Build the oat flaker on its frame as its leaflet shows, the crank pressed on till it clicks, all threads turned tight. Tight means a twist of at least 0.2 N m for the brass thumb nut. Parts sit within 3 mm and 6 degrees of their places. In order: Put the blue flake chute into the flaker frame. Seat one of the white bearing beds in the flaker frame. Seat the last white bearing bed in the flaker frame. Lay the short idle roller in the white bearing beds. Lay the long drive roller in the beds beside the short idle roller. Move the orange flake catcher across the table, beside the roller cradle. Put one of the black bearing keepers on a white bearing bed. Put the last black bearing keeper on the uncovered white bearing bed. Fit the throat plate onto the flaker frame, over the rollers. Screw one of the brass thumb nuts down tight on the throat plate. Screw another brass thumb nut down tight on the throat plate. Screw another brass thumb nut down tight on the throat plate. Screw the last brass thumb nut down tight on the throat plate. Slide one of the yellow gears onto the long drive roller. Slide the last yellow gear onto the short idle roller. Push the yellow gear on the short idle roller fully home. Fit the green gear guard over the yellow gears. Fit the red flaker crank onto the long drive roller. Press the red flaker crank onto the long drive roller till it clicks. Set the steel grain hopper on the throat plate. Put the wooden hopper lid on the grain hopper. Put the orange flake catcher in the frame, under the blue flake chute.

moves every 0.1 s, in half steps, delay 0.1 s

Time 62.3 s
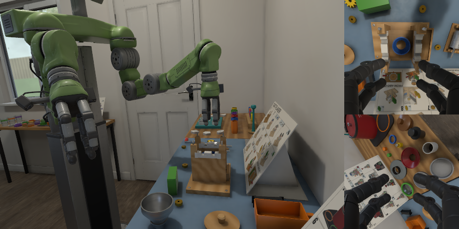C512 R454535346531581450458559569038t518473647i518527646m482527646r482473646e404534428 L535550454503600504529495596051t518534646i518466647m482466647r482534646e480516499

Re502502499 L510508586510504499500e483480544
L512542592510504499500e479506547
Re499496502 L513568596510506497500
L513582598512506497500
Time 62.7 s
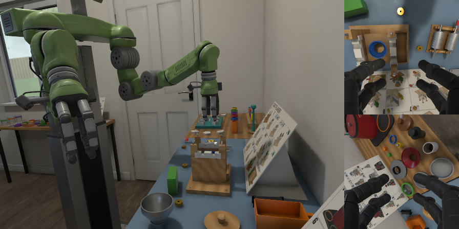C512 R454535346531581450458559569038t518473647i518527646m482527646r482473646e404534428 L538553471505599509532490594052t518534646i518466647m482466647r482534646e476512508

L513586598512506497500
L511588596512504497500
L511588596510504497500
L513586596510506497500
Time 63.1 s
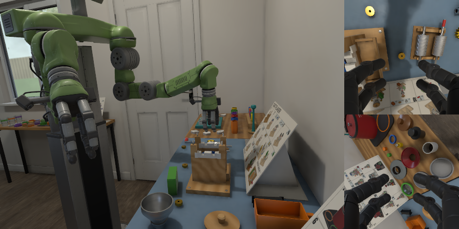C512 R454535347531581450458559569038t518473647i518527646m482527646r482473646e404533428 L541571491507598516536482592052t518534646i518466647m482466647r482534646e471525517

L511586590510506497500
L511584580509504496500
L508574556
L506558530e494522510
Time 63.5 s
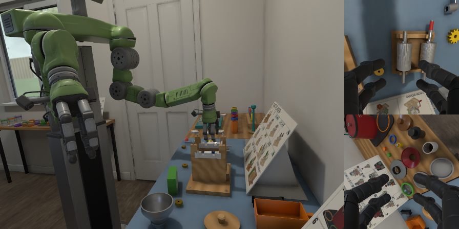C512 R454535347531581450458559569038t518473647i518527646m482527646r482473646e404533428 L544589509509597522538476589052t518534646i518466647m482466647r482534646e467536524

L501532510
hold
hold
hold
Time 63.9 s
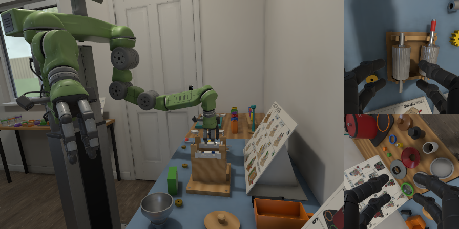C512 R454535347531581450458559569038t518473647i518527646m482527646r482473646e404533429 L544595511510597522538476589052t518534646i518466647m482466647r482534646e466539526

L501512504
L502528508
L503540512
L503544512500500500500
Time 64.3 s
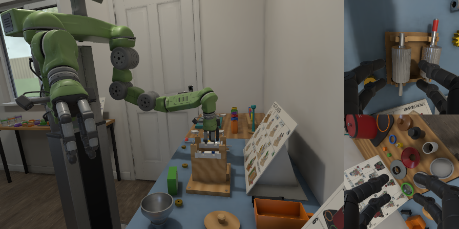C512 R454535347531581450458559569038t518473647i518527646m482527646r482473646e404533429 L545599512510597522538476589052t518534646i518466647m482466647r482534646e466540526

L503542510
L500534508t500498500i500503500m500503500r500498500
L500524508t500492500i500508500m500509500r500492500
L500514506t500497500i500505499m500505499r500495499
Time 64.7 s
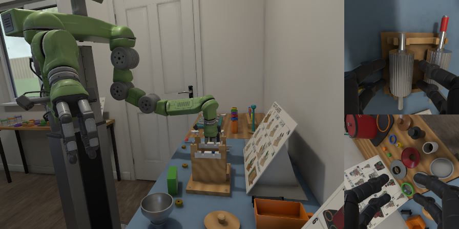C512 R454535347531581450458559569038t518473647i518527646m482527646r482473646e404533429 L545607514509597523538476589049t518533646i518467647m482467647r482533646e467543526

Lt500484496i500523493m500524493r500476493
Lt500498500i500503500m500503500r500498500
Lt500501501i500498501m500498501r500503502
Lt500487496i500520494m500521493r500480494
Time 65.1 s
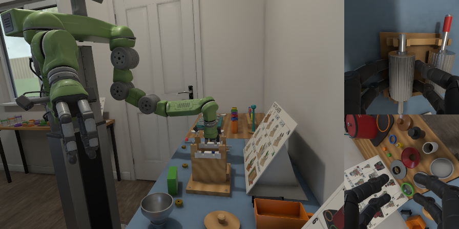C512 R454535346531581450458559569038t518473647i518527646m482527646r482473646e404533429 L545609514510597522538476589037t518526646i518473646m482473646r482526646e467544526

L499500502t500471488i500541480m500542479r500460480
Lt500463480i500552467m500552466r500449467
Li500550468m500551467r500451468
Lt501465482m500550468r500451470
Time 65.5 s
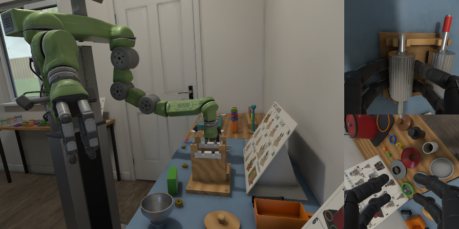C512 R454535347531581450458559569038t518473647i518527646m482527646r482473646e404533429 L545609514510597522538476589032t518524645i518475645m482475646r482524645e467544526

Lr500452470
Lm500551468
L498496501
L498480501
L498456501
L501418498
L498384494499496498500
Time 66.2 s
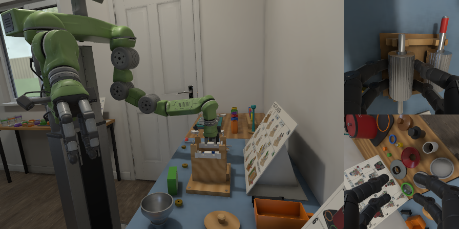C512 R455535347531581450458559569038t518473647i518527646m482527646r482473646e404533429 L545606514509597522539476589032t519523645i518475645m482475646r482523645e466543527

L499364490499494498500
L497360488498492499500
L497368480498486499500
L496382470495478497500e525452483
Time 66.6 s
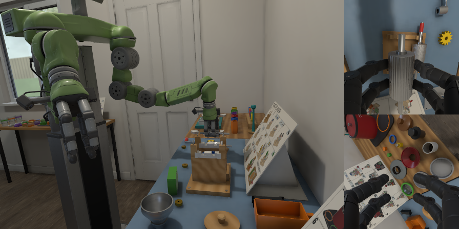C512 R454535347531581450458559569038t518473647i518527646m482527646r482473646e404533429 L545582513510597522535476591032t519523645i518475645m482475646r482523645e467534526

L494404454493466496500
L492428440490454492500
L488452424488442493500
L485472413485432491500
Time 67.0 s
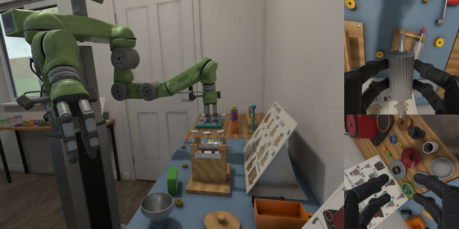C512 R455535347531581450458559569038t518473647i518527646m482527646r482473646e404533428 L544563504508598519513480597032t519523645i518475645m482475646r482523645e471525522

L483486403483424492500e519492464
L484490401483420492500e519486462
L484492401484420496500e518482460
L482492401484420496500e518482460
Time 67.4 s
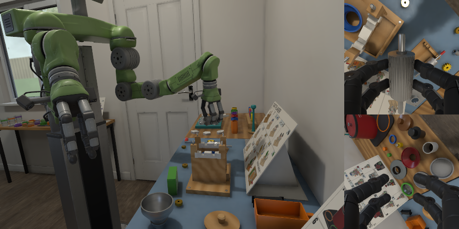C512 R454535347531581450458559569038t518473647i518527646m482527646r482473646e404533429 L541561485505599513461490591032t519523645i518475645m482475646r482524645e475523515

L482492401485420498500e516484459
L483496403485422498500e514486459
L485514411487428499500
Re501498498 L486536423489438499500e512532466
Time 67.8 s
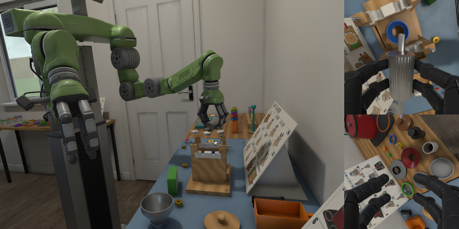C512 R454535346531581450458559569038t518473647i518527646m482527646r482473646e404533429 L538561464501600506417498556032t519523645i518475645m482475646r482524645e478520506

L490552453492460500500
L495554481494482500500
L499540498
L499524502
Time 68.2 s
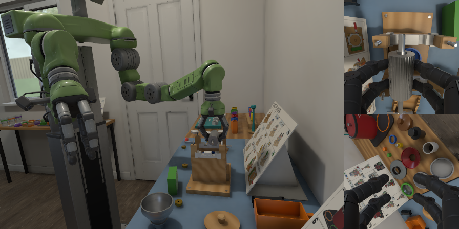C512 R454535346531581450458559569038t518473647i518527646m482527646r482473646e404533429 L536572452499600502404499527032t519523645i518475645m482475646r482524645e480528501

L499506502
L499498502
L499494502
hold
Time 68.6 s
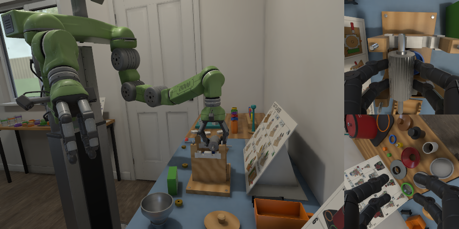C512 R454535347531581450458559569038t518473647i518527646m482527646r482473646e404533429 L536576452500600500404500527032t519523645i518475645m482475646r482524645e479531502

hold
L499494502
L499496502
L497500503
L497504505
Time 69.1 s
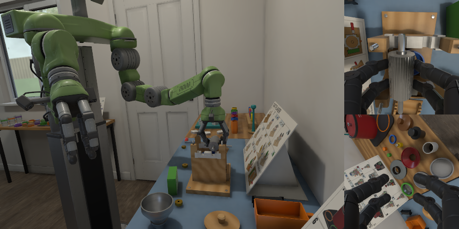C512 R454535346531581450458559569038t518473647i518527646m482527646r482473646e404533429 L536576452500600500404500527032t519523645i518475645m482475646r482524645e479531502

L497506505
L499508504
L499510502
L499512502
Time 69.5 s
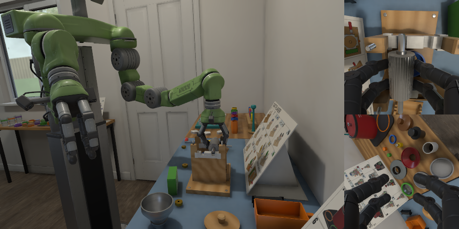C512 R454535346531581450458559569038t518473647i518527646m482527646r482473646e404533429 L536578453500600500404500527032t519523645i518475645m482475646r482524645e479533502

L499508502
L497506503
L497502503
hold
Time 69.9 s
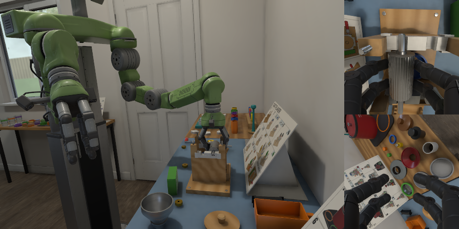C512 R454535346531581450458559569038t518473647i518527646m482527646r482473646e404533429 L536582453500600500404500527032t519523645i518475645m482475646r482524645e479534502

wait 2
Lt499466483i501550468m501550468r501452471
Li501550468m501550468r501452471
Li501550468m501550468r501452471
Li501550468m501550468r501452471
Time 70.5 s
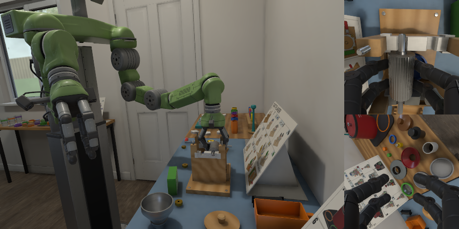C512 R454535346531581450458559569038t518473647i518527646m482527646r482473646e404533429 L536582453500600500404500527032t518523645i518475645m482475646r482523645e479535502

L499500502t500470486i501545475m501545475r501457477
Lt500487496i501521493m501521493r501480494
Lt500501500i500500501m500500501r500500501
Lt500501500i500499500m500499500r500501500
L499502502t500501500i500499500m500499500r500501500
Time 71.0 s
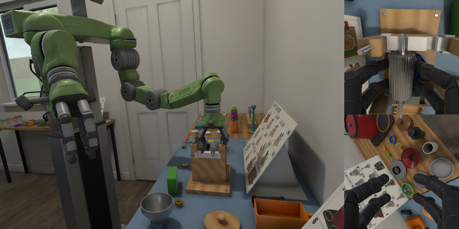C512 R454535346531581450458559569038t518473647i518527646m482527646r482473646e404533429 L536582453500600500404500527036t518525645i518474646m482473646r482525646e479535502

Lt500501499i500499499m500499499r500501499
Lt500504500i500496500m500496500r500504500
Lt500506501i500495500m500495500r500506500
Lt501505501
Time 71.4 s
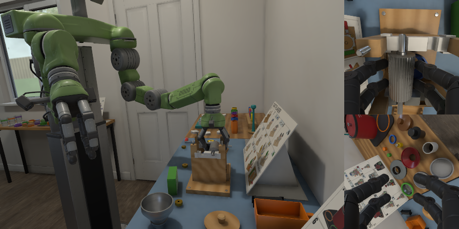C512 R454535346531581450458559569038t518473647i518527646m482527646r482473646e404533429 L536582453500600500404500527042t518528645i518471646m482471646r482528646e479535502

Lt501503501
Lt501502501i500498501m500498501r500503501
L499490502
L499478502t500501500m500499500
L498460501
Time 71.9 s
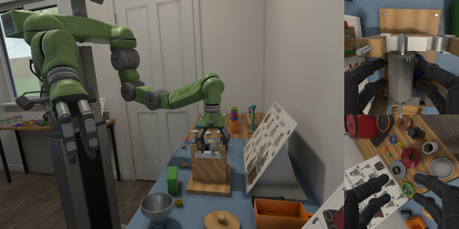C512 R454535346531581450458559569038t518473647i518527646m482527646r482473646e404533429 L536582453500600500404500527051t519533647i518466647m482466647r482533647e479535502

L498444501
L498446501
L499460502
L499478502
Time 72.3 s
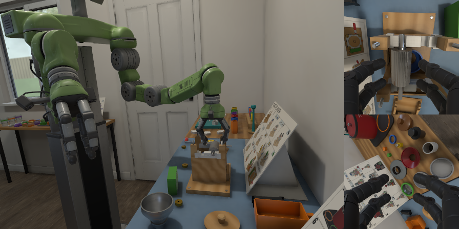C512 R454535346531581450458559569038t518473647i518527646m482527646r482473646e404533429 L536572453500600500404500527051t519534646i518466647m482466646r482534647e479530502

hold
hold
hold
hold
hold
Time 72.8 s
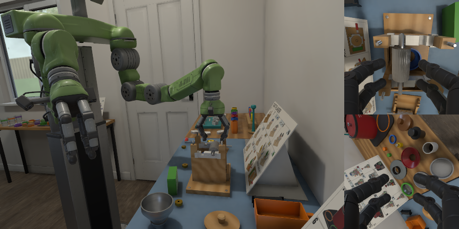C512 R454535346531581450458559569038t518473647i518527646m482527646r482473646e404533429 L536570453500600500404500527051t519534646i518466647m482466646r482534647e480528501

hold
hold
hold
hold
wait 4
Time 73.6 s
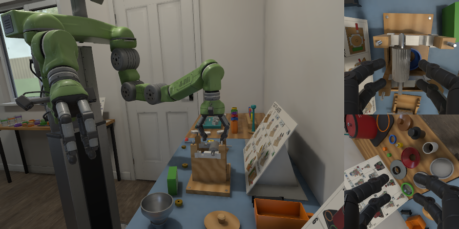C512 R454535346531581450458559569038t518473647i518527646m482527646r482473646e404533429 L536570453500600500404500527051t519534646i518466647m482466646r482534647e480528501

hold
L500494506500508500500
L501490512502518499500
L504480522502534499500
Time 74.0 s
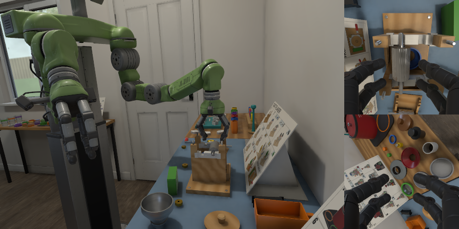C512 R454535346531581450458559569038t518473647i518527646m482527646r482473646e404533429 L536569453500600500405500531051t519534646i518466647m482466646r482534647e480528501

Re502502499 L504472530502550499500e497468513
L504466538502566499500
L505462542502576501500
L508462545504578501500
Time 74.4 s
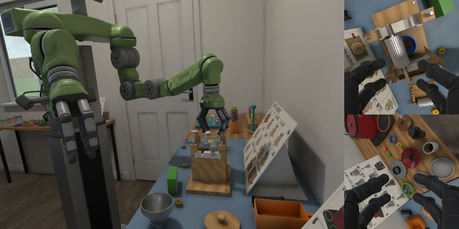C512 R454535346531581450458559569038t518473647i518527646m482527646r482473646e404533429 L537563459501600502424500565051t519534646i518466647m482466646r482534647e478522504

L507462544504578501500
L507468544505580503500
L507476544505580503500
L508486545505580503500e496488518
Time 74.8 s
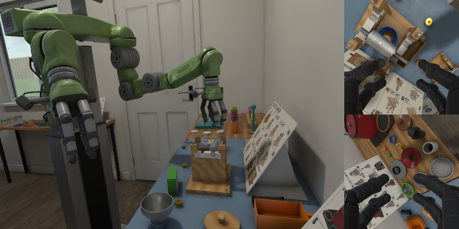C512 R454535346531581450458559569038t518473647i518527646m482527646r482473646e404533428 L539556468501600503471497596051t519534646i518466647m482466646r482534647e477515509

L506496546505580503500e498506517
Re501500498 L505506544505580503500e500516515
Re502496499 L507512544505580503500e500516515
L507520544505580503500
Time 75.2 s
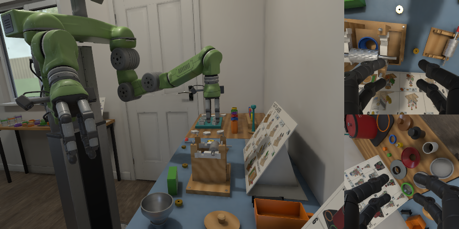C512 R454535346531581450458559569038t518473647i518527646m482527646r482473646e404534428 L541556477502600505528495596051t519534646i518466647m482466646r482534647e476515513

L508524545505580503500
L507526544505580505500
L507526544505578505500
L505526544505578505500
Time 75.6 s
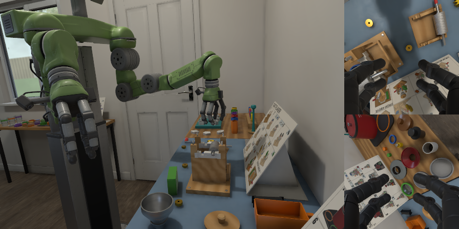C512 R454535347531581450458559569038t518473647i518527646m482527646r482473646e404533428 L543561486503600507576494565051t519534646i518466647m482466646r482534647e475516517

L505526544505580505500
L507526544505580505500
L507526544505578505500
L505526544505578505500
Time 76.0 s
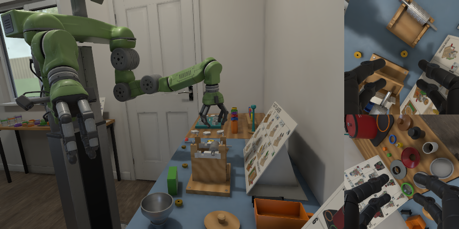C512 R454535347531581450458559569038t518473647i518527646m482527646r482473646e404533428 L545567495503600509599495513051t519534646i518466647m482466646r482534647e473518521

L507526544505580505500
L507526544506580507500
L505526544506578507500
L505528544506578507500
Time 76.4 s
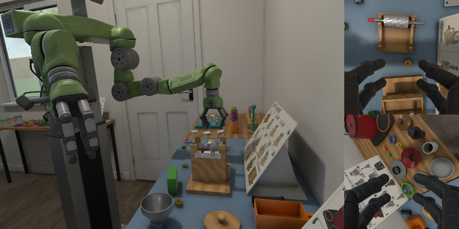C512 R454535347531581450458559569038t518473647i518527646m482527646r482473646e404533428 L546573504504599510590501457051t519534646i518466647m482466646r482534647e472520524

L507526544506580507500
L507526544506580507500
L507526544506578509500
L505526544508578508500
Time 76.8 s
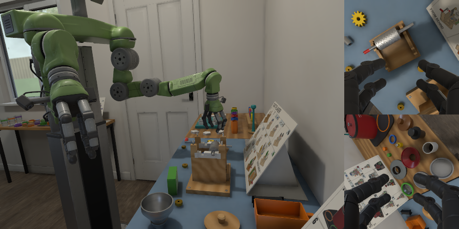C512 R454535347531581450458559569038t518473647i518527646m482527646r482473646e404533428 L548579513505599511553507415051t519534646i518466647m482466646r482534647e471522527

L505526544506580509500
L505526544506580509500
L507526544506578509500
L507530542506572509500
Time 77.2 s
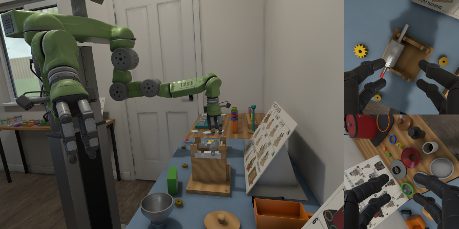C512 R454535347531581450458559569038t518473647i518527646m482527646r482473646e404533428 L550584522505599513498514401051t519534646i518466647m482466646r482534647e471522529

L506536538506562507500
L505544526503540503500
L502548514
L500530506500504500500
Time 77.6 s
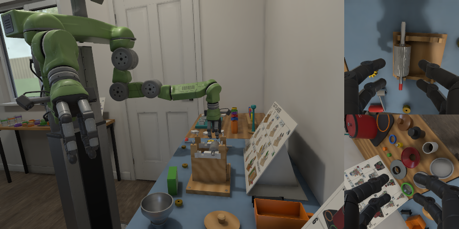C512 R454535347531581450458559569038t518473647i518527646m482527646r482473646e404533428 L551593528506599514461515409051t519534646i518466647m482466646r482534647e471524531

L499510504
hold
hold
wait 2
L498514501
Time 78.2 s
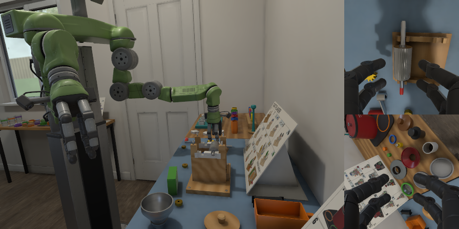C512 R454535347531581450458559569038t518473647i518527646m482527646r482473646e404533428 L551596529506599514461516409051t519534646i518466647m482466646r482534647e472526531

L499528502
L502538506
L502540508501500498500
L502540506
